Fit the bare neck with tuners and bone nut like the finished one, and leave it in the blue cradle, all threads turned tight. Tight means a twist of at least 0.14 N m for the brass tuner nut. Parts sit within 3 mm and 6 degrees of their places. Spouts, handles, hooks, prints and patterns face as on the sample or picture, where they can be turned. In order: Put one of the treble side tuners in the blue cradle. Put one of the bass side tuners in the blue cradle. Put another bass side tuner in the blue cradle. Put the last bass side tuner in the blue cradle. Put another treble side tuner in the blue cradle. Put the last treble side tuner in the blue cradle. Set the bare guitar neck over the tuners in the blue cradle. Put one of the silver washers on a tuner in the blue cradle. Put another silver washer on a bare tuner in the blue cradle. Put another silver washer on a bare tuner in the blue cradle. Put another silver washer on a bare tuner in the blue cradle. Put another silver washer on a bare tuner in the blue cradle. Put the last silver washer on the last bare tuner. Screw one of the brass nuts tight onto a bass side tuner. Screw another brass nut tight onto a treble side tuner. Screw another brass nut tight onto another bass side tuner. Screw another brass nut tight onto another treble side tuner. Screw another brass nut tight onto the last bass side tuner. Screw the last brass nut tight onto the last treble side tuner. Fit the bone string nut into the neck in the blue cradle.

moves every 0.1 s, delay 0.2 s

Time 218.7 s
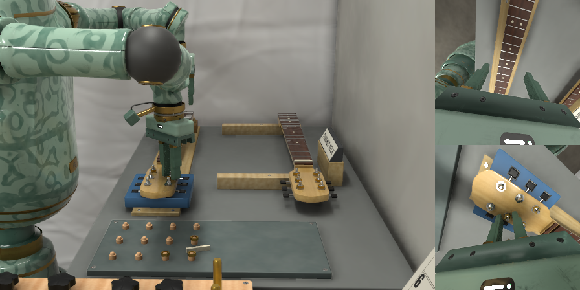C517 R472609546500600500425500566021e472533476 L470586627500600501600500496075e426537684

R500500500500441500500
R499500500500442501500
R499499499500442500500
R500499500500442500500
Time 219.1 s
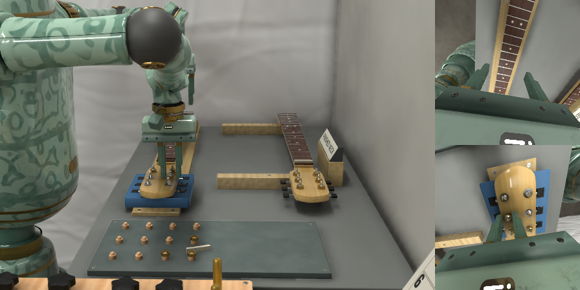C517 R472609546500600500401500489021e472526479 L470587627500600501600500496075e426537684

R500497499500444500500
R502486494499460500500
R503475485499477500503
R507480468500485500500
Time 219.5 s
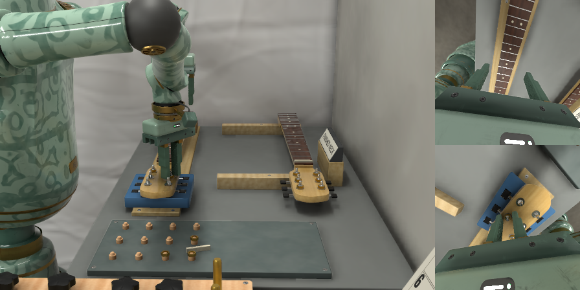C517 R472608545500600500439500421021e472521481 L470587627500600501600500496075e426537684

R511493452500486501500
R514503443500487501500
R514507443500487500500
R513510444499486500500
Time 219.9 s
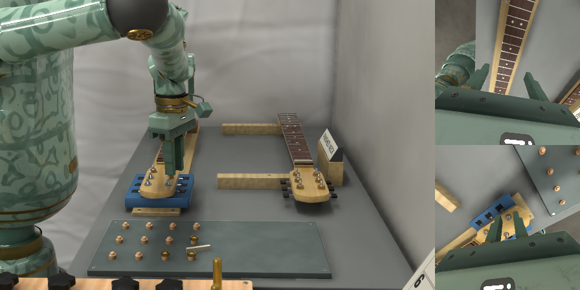C517 R475602531500600500459500409024e468514469 L470586627500600501600500496075e426537684

R513511444499486500500
R514512444499486500500
R514512445499486500500e476515460
R513511448499487500500e476522463
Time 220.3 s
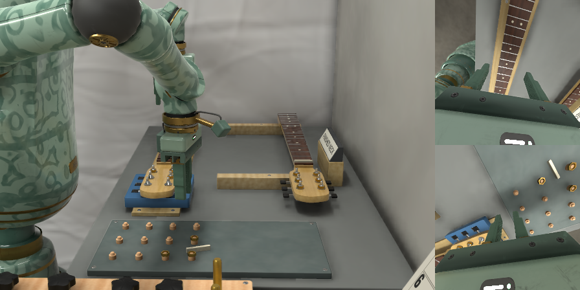C517 R481606507500600500477500403024e460514450 L470586627500600501600500496075e426537684

R510510454499488500500e477517469
R506506472
R502502490
hold
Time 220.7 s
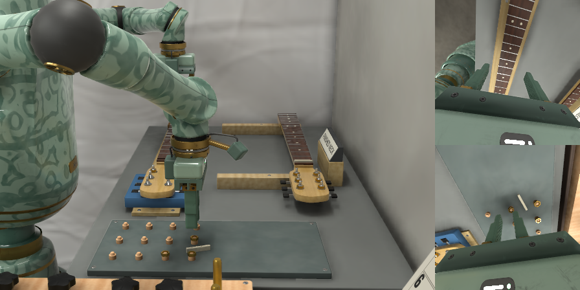C517 R486611487500600500495500400024e450521435 L470586627500600501600500496075e426537684

R500500501500500500500
R500500500
hold
R500501500
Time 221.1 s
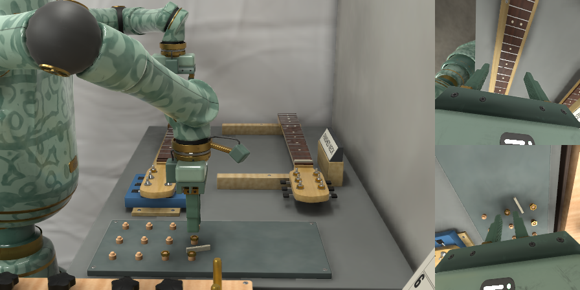C517 R486611486500600500496500400024e449521434 L470586627500600501600500496075e426537684

R500509501500498500500
R499516501500497500500
R499514500
hold
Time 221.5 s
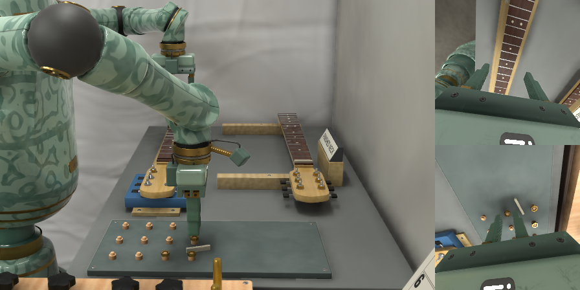C517 R486614486500600500498500400024e449522434 L470586627500600501600500496075e426537684

R500501500
hold
R500500500500500500476
hold
hold
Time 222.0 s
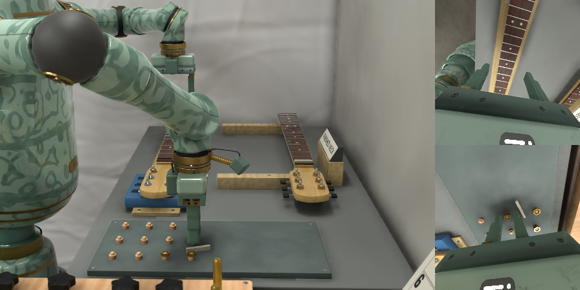C517 R486616486500600500498500400024e450524435 L470586627500600501600500496075e426537684

hold
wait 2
R499485500500493500500
R498472502500485500500
R494473513500481500500
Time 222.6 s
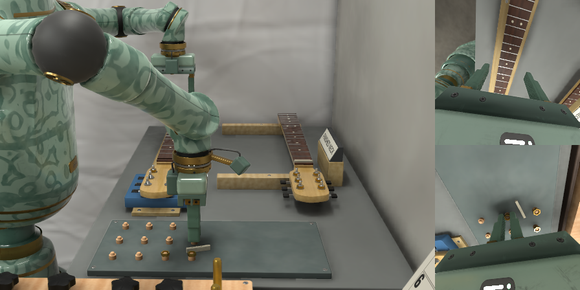C517 R486616486500600500498500400012e450524435 L470586627500600501600500496075e426537684

R488484525500481500500
R485492534500481500500
R484495537500480500500
R483496538500480500500
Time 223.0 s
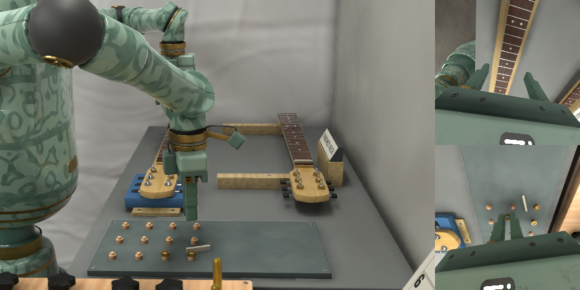C517 R484607491500600500522500402012e450518436 L470586627500600501600500496075e426537684

R483496538500480501500
R483496539500481501500
R483496539501481500500
R483496538501480500500
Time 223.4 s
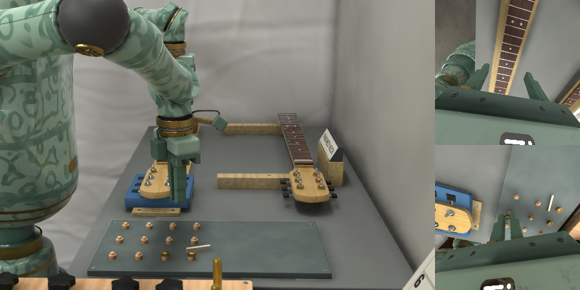C517 R477605507500600499549500413012e458516446 L470586627500600501600500496075e426537684

R483496538501480500500
R483496538500480500500
R483496538500480500500
R484496538500481500500
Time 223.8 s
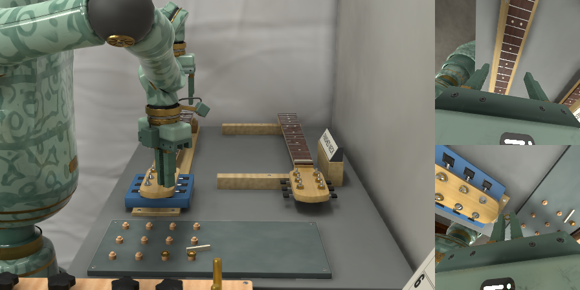C517 R470604523500600500571500430012e465515459 L470586627500600501600500496075e426537684

R484497537500481500500
R485500533501481500500
R488503528501482500500
R493503516501489500500
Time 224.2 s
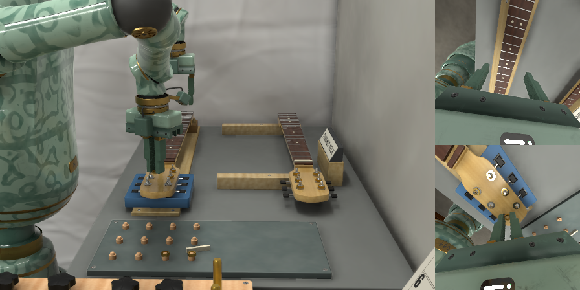C517 R464602539500600499588500453012e469513475 L470586627500600501600500496075e426537684

R497501506
hold
R500500499500500500500
R500500500
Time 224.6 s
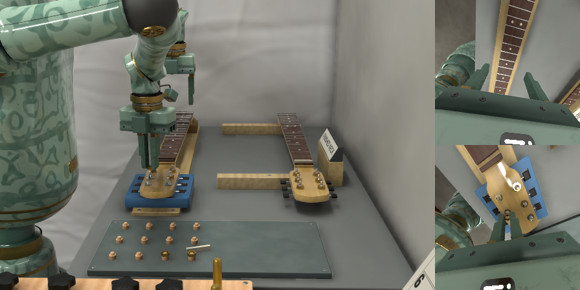C517 R461603546500600500595500468012e471514483 L470587627500600501600500496075e426537684

R500501500
R500505500
R500510499
R500511500
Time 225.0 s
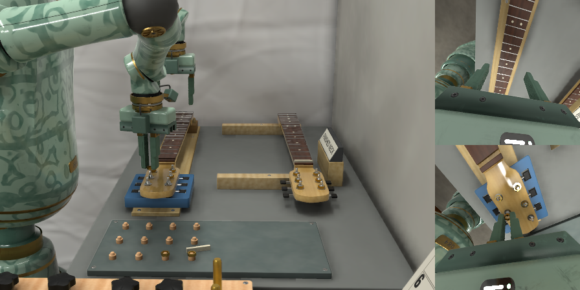C517 R461604546500600500595500469012e471514483 L470586627500600501600500496075e426537684

R500508500500504500500
R500504500500522500500
R500501500500542500500
R500501500500553500500
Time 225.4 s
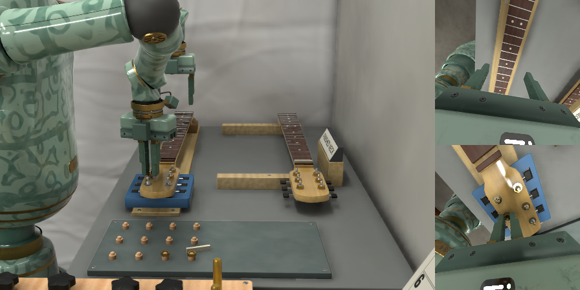C517 R461608546500600500594500467012e471517484 L470587627500600501600500496075e426537684

R500501500500556500500
R500501500501556500500
R500501500501556500500
R500501500500556500500
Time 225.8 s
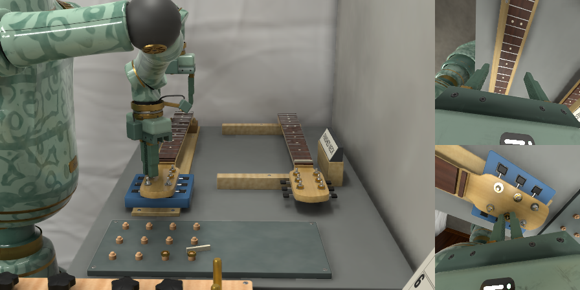C517 R461608546500600500553500415012e472521482 L470586627500600501600500496075e426537684

R500501500500557500500
R500501500501556500500
R500501500501556500500
R500501500500556500500e499522494
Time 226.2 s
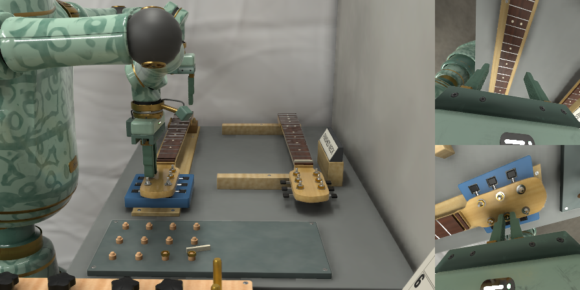C517 R461608546500600500477499403012e472527480 L470586627500600501600500496075e426537684

R500501500500556500500
R500501500501556500500
R500501500501556499500
R500501500500557499500
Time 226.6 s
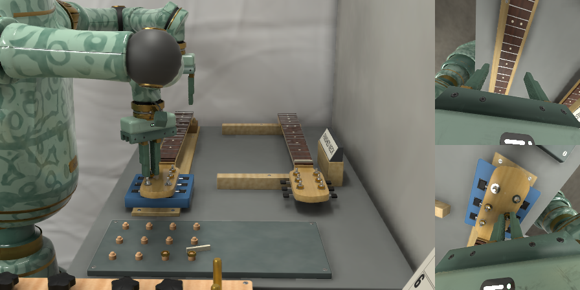C517 R461608546499600500414499448012e472535477 L470586627500600501600500496075e426537684

R500501500500556500500
R500501500500556500500
R500501500501556500500
R500501500501557500500
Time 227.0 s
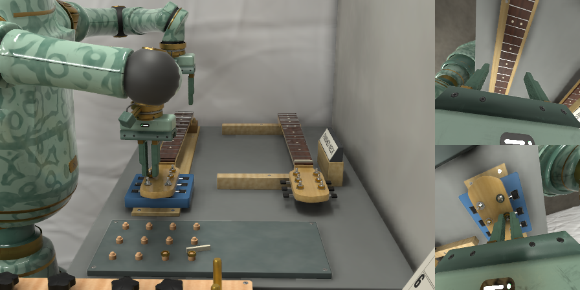C517 R461608546500600500403500525012e471542475 L470586627500600501600500496075e426537684

R500501500500556500500e494524498
R500501500500556500500
R500501500500556500500
R500501500500556500500e497510500
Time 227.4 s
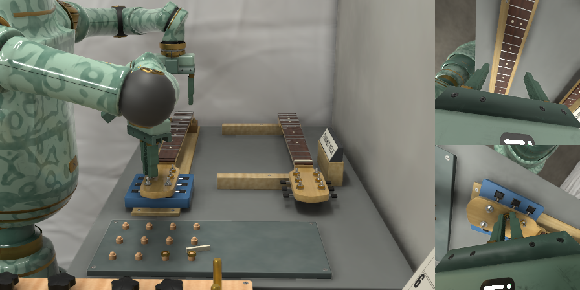C517 R461608546499600500450499587012e469550474 L470586627500600501600500496075e426537684

R500501500500556500500e500503500
R501501500500556500500e501500500
R501501500500556500500e500501500
R500501500500556500500e499502500
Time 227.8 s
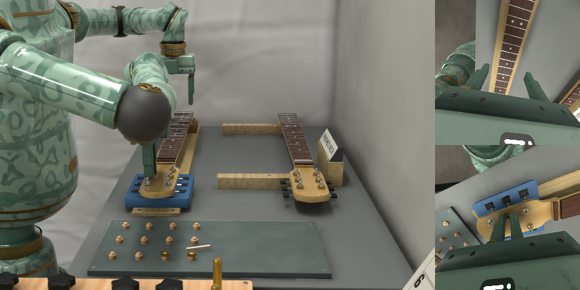C517 R461608547499600500527500596012e468555474 L470586627500600501600500496075e426537684

R500501500500556499500e499503500
R500501500500556500500
R501501500500556500500
R500501500500556500500
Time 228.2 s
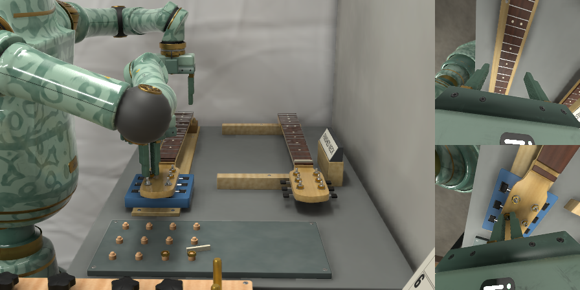C517 R461608547500600500588500548012e468556474 L470586627500600501600500496075e426537684

R500501500500553500500
R500501500501535500500
hold
hold
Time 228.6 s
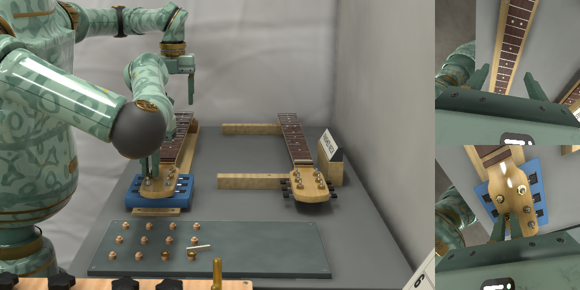C517 R461608547500600500596500473012e465563475 L470586627500600501600500496075e426537684

hold
R500501500500500500510
R500501500500500500508
hold
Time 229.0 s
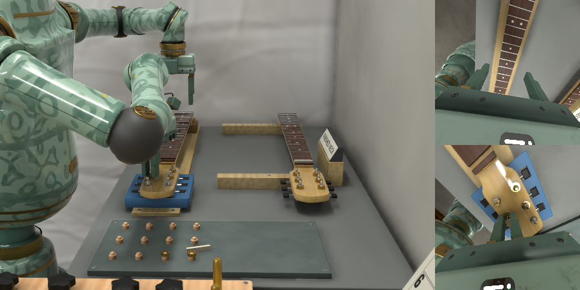C517 R461608547500600501592500461012e464564475 L470586627500600501600500496075e426537684

hold
R500499500500488500500
R500499500500465500500
R500499499499448500500
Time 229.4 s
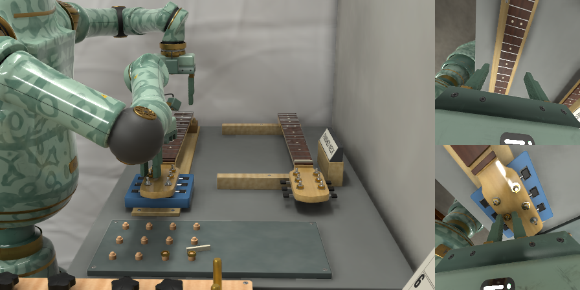C517 R461608547500600501593501462020e464565475 L470586627500600501600500496075e426537684

R500499499500443500500
R500499500500442500500
R499500500500442500500
R499500500500442500500
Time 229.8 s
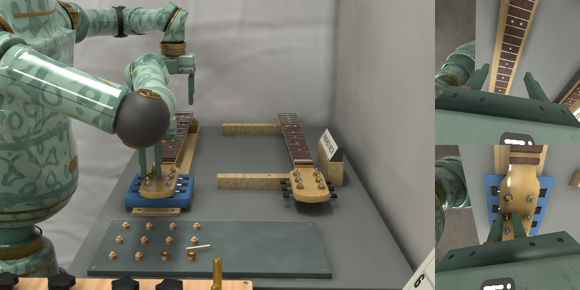C517 R461608547500600500595500533020e467558474 L470586627500600501600500496075e426537684

R500499500500442500500
R500499500500442500500
R500499500500442500500
R499499500500441500500
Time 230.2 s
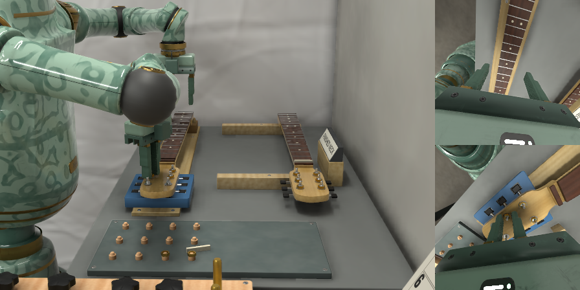C517 R461608547500600500539500592020e470549474 L470586627500600501600500496075e426537684

R499499500500442500500
R500499500500442500500
R500499499500442500500
R500499499500442500500
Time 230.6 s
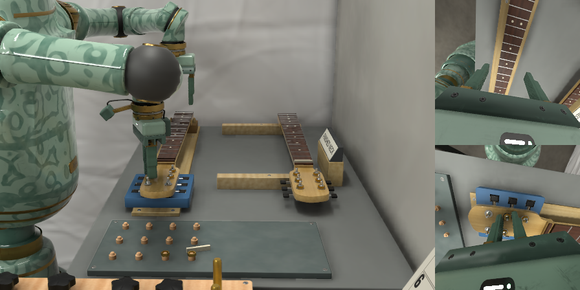C517 R461608547500600500458500591020e471540476 L470586627500600501600500496075e426537684

R500500500500442500500
R500500500500441500500
R500499500500441500500
R499499500500442500500
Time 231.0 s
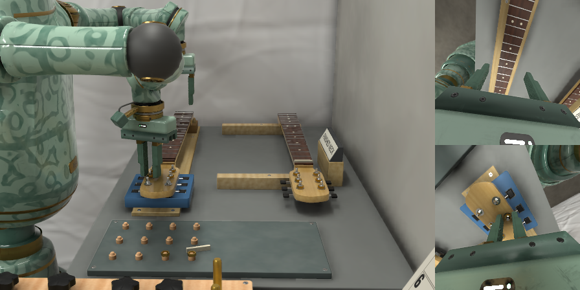C517 R461608546500600500404500529020e472532478 L470586627500600501600500496075e426537684

R499500500500442500500
R499500500500442500500
R500499500500442500500
R500499500499442500500
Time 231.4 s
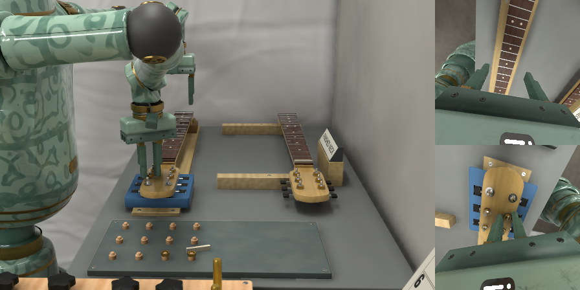C517 R461608546500600500414500448020e472524480 L470586627500600501600500496075e426537684

R500499500499442500500
R500499500500441500500
R499500499500441500500
R499500499500442500500
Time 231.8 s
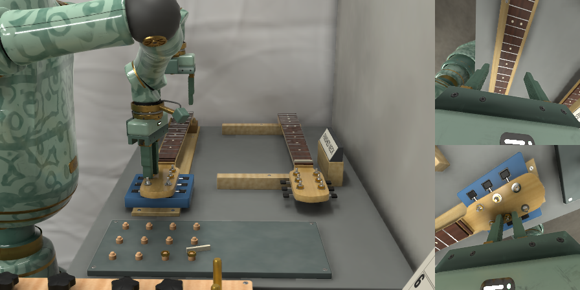C517 R461608546500600500481500402020e472518484 L470586627500600501600500496075e426537684

R500499500499442500500
R500499500499442500500
R500500500499441500500
R499500500500454500500
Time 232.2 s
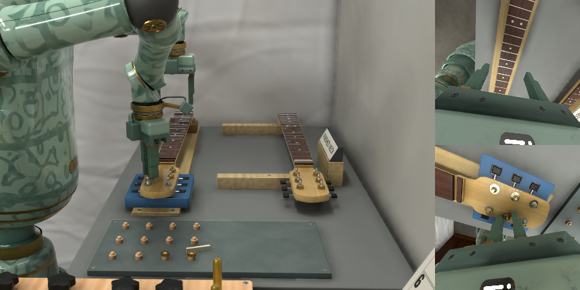C517 R461608546500600500560500420020e471513486 L470586627500600501600500496075e426537684

R499499500500476500500
hold
R500500500
R500500500500501500480
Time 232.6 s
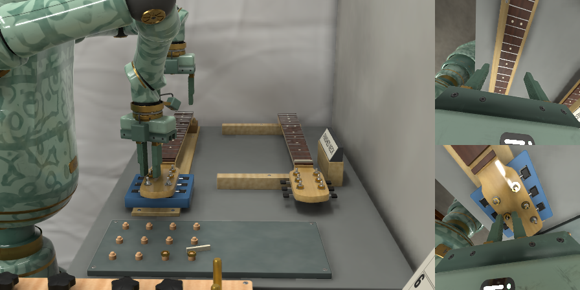C517 R461608546500600500592500462020e470510488 L470586627500600501600500496075e426537684

hold
hold
hold
hold
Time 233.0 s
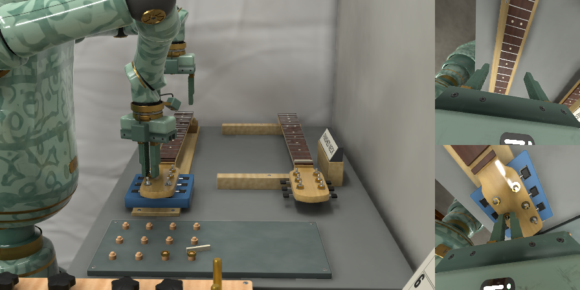C517 R461608546500600500592500461012e470510489 L470586627500600501600500496075e426537684

hold
R500499500500523500500
R500499500500546500500
R500499500501556500500
R500499500501557500500
R500499500501558500500e503515489
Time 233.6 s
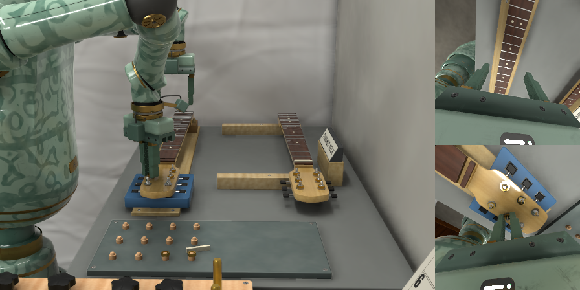C517 R461608546500600499568500427012e470511488 L470586627500600501600500496075e426537684

R500499500500558500500
R500499500500557500500
R500499500501557500500
R500499500501558499500
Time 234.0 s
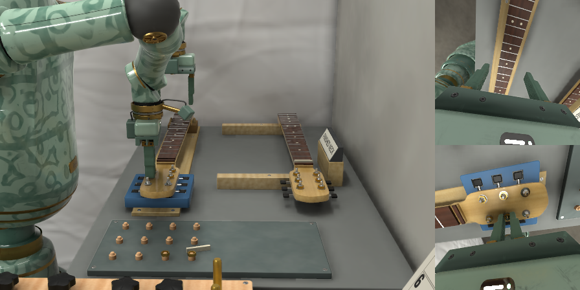C517 R461608546499600500493500400012e471517484 L470586627500600501600500496075e426537684

R500499500500558499500
R500499500500557500500
R500499500501557500500
R500499500501558499500
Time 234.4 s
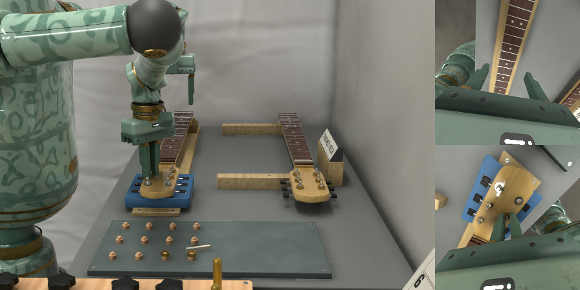C517 R461608546500600500422499438012e472522482 L470586627500600501600500496075e426537684

R500499500500558499500
R500499500500558500500
R500499500500557500500
R500499500501557500500
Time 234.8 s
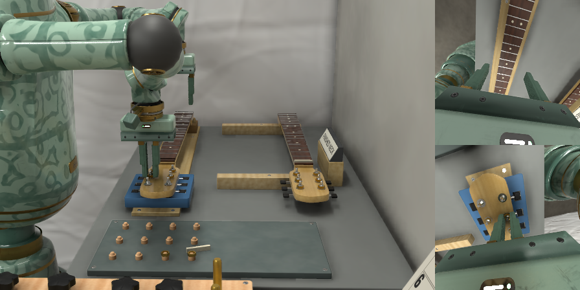C517 R461608546500600500401500515012e472529479 L470586627500600501600500496075e426537684

R500499500500557500500
R500499500500558500500
R500499500500558499500
R500499500500557499500
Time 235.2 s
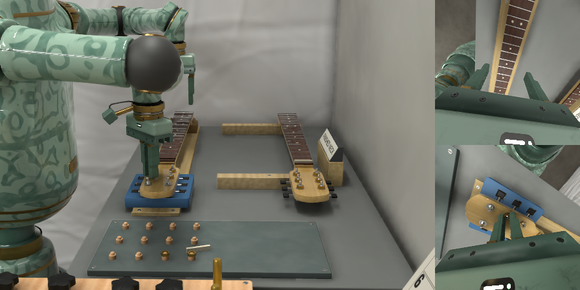C517 R461608546499600500444499583012e472536476 L470586627500600501600500496075e426537684

R500499500500557500500
R500499500500558500500
R499499500500558500500
R500499500500557500500
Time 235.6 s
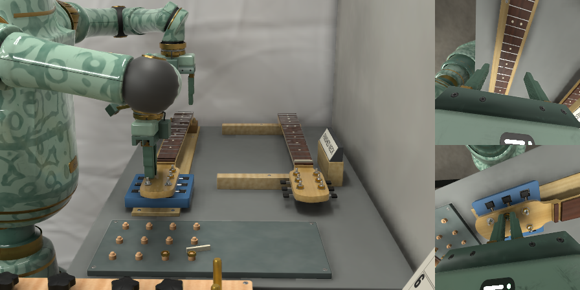C517 R461608546499600500523500597012e471544475 L470586627500600501600500496075e426537684

R500499501500557500500
R500499501500558499500
R500499500500558499500
R500499500501557500500
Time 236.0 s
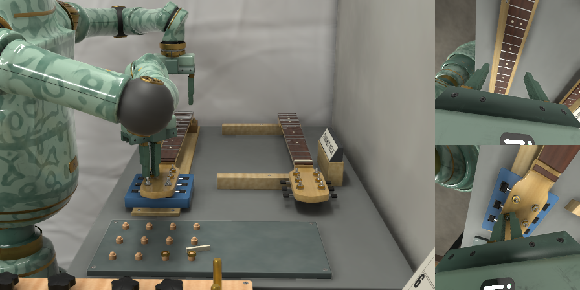C517 R461608546499600500587501548012e469552474 L470586627500600501600500496075e426537684

R500499500501553500500
R500499500500534500500
R500499501500514500500
hold
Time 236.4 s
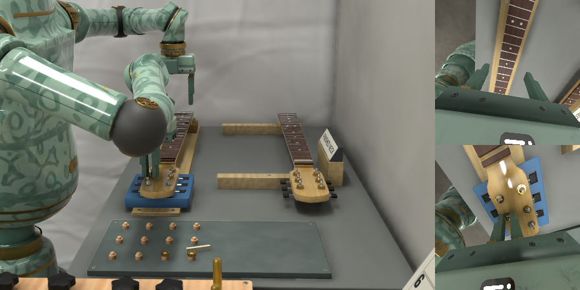C517 R461608546500600501596501474012e466561474 L470586627500600501600500496075e426537684

R500499500
R500499500500499499510
R500499500500499499508
hold
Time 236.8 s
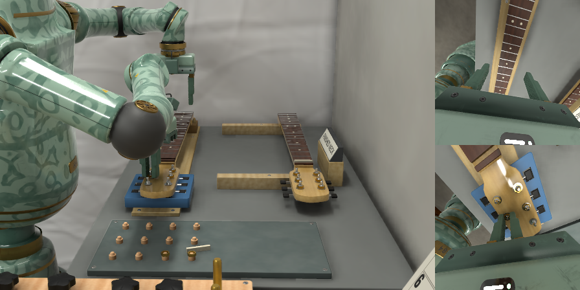C517 R461608546499600500595501468012e465562474 L470586627500600501600500496075e426537684

hold
R499500500500496500500
R499500500500477500500e502495500
R500500500500455500500
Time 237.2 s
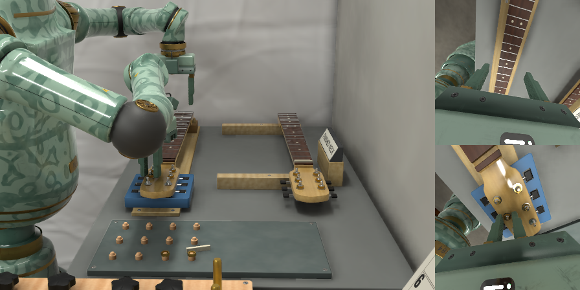C517 R461608547500600500595500469020e465562474 L470586627500600501600500496075e426537684

R500499499499444500500
R500499499499442500500
R499499500500442500500
R499500500500442500500
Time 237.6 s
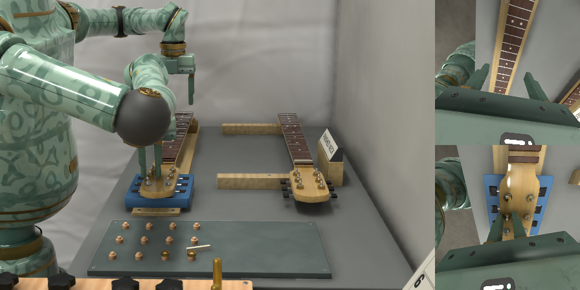C517 R461608546500600500595500531020e467557474 L470586627500600501600500496075e426537684

R499500500500442500500
R499499500500442500500
R500499500500442500500
R500499500499442500500
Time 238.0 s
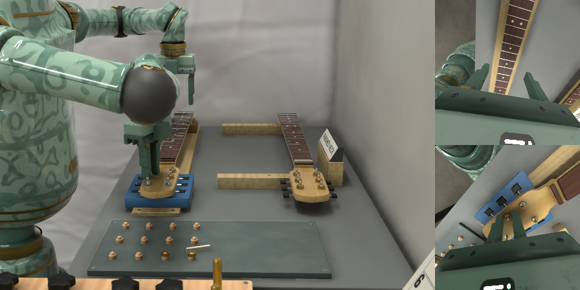C517 R461608546500600500541500591020e470548474 L470586627500600501600500496075e426537684

R500500500499442500500
R500499500500442500500
R500499499500442500500
R499499500500442500500
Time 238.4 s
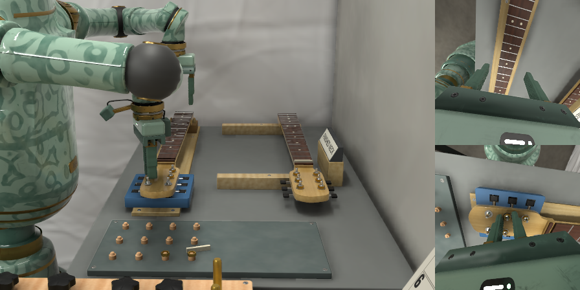C517 R461608547500600500460500591020e472539476 L470587627500600501600500496075e426537684

R499500500500441500500
R499500500500442500500
R500499499500442500500
R500499500500442500500
